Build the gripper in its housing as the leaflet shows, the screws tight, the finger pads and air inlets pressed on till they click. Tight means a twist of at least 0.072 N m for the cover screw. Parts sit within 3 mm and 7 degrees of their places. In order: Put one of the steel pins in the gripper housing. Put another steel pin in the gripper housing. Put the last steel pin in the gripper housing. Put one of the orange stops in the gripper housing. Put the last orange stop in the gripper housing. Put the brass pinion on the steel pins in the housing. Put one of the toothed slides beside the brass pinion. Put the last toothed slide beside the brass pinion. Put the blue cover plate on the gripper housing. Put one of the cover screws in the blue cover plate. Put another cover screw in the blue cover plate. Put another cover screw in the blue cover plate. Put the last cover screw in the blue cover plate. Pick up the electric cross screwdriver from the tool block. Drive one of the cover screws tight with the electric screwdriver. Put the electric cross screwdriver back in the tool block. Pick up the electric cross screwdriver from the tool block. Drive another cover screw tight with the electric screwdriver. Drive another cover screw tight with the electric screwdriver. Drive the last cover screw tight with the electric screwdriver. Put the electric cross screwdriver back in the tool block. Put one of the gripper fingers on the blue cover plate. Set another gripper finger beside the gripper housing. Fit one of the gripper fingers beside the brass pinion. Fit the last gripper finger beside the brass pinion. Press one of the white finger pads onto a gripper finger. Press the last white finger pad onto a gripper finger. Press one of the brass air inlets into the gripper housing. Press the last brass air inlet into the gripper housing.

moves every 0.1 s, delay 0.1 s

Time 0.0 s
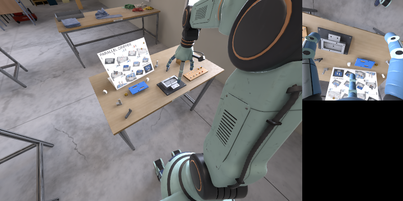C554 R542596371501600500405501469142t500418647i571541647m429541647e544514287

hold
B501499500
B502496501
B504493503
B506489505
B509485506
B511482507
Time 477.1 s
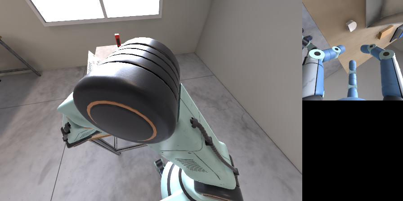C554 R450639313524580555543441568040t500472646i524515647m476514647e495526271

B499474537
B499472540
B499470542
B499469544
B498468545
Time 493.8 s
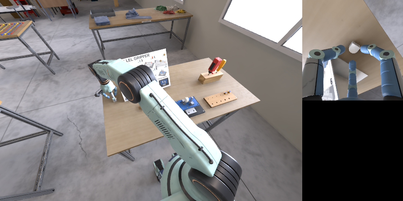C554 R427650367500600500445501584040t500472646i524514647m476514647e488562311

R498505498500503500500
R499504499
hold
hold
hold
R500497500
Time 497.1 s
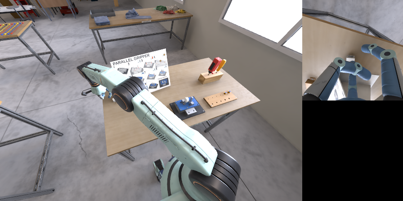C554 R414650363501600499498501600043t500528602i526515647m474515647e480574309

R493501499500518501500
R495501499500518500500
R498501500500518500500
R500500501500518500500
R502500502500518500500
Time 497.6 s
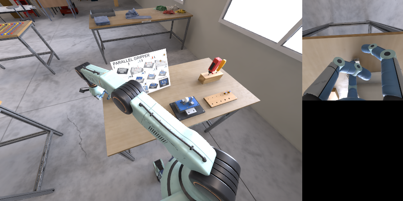C554 R412651363500600500532500595043t500528602i526515647m474515647e479576308

R504501502500518500500
R506501503500518500500
R508501504500518500500
R510501505500518500500
R513501505500519500500
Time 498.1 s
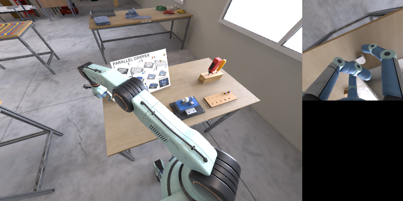C554 R416651364500600500563500578043t500528602i526515647m474515647e481572309

R515501506500519500500
R516501507500518500500
R515501507500516500500
R514502506500513500500
R510504503500508500500
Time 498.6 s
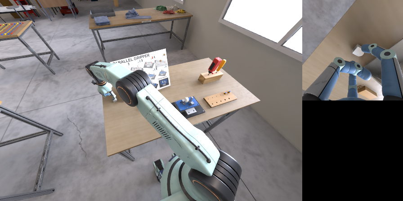C554 R424652368499600500584501554043t500528602i526515647m474515647e486566311

R505506501500504500500
hold
hold
hold
hold
R500506501500500499500
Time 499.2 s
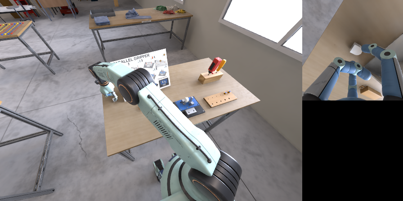C554 R425654368499600500586501551043t500528602i526515647m474515647e486565311

R500512501
R499515500
R500514500
R500511500
R500508500
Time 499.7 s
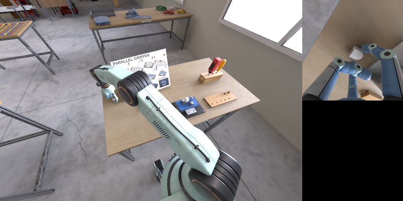C554 R425659368500600500586500551043t500528602i526515647m474515647e485569312

hold
hold
hold
Ri497498501m504498501
hold
Ri497498501
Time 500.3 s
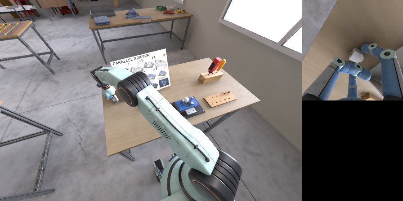C554 R425661368500600500586500551043t500528602i526515647m474514647e485570312

Ri497498501m504498501
Ri497498501m504498501
Ri496498501
Ri496498500m504498500
Ri495497499m504498500
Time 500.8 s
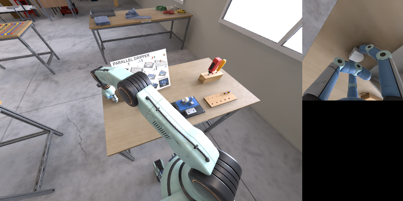C554 R425661368500600500586500551035t500528602i521512649m479512649e485570312

Ri495497499m504498500
Rm505498500
Ri495499500
hold
hold
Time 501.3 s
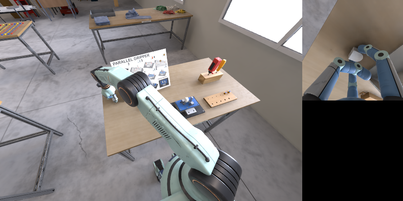C554 R425661368500600500586500551033t500528602i520510650m480511650e485570312

R499500500
R500498500
R500498500i495500499
hold
hold
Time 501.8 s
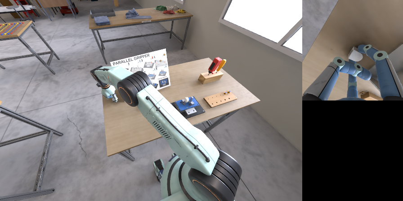C554 R425660368500600500586500551033t500528602i520510650m480511651e485569312

hold
Ri492496497m508497497
Ri491496497m509497497
hold
Ri492499497
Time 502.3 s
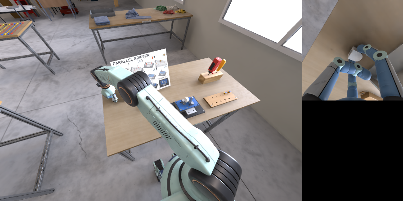C554 R425660368500600500586500551032t500528602i520509650m480509650e485569312

hold
hold
Ri492500498
hold
hold
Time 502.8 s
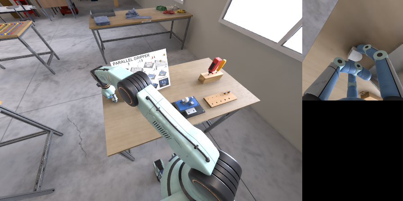C554 R425660368500600500586500551032t500528602i520509650m480509650e485569312

R500496500
R500491500
R500490500
R500491500
R499494500
